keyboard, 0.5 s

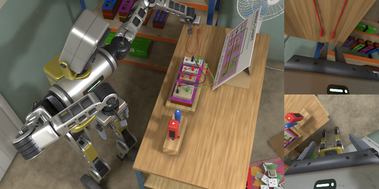R -185 1101 621, 0 100 0, -66 0 -75, 110. L 191 1444 1491, 16 86 48, -95 0 31, 22. Base. Camera 1505, -6 82 57, 100 7 0

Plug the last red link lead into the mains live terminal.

L> d2 f29 w2 k1
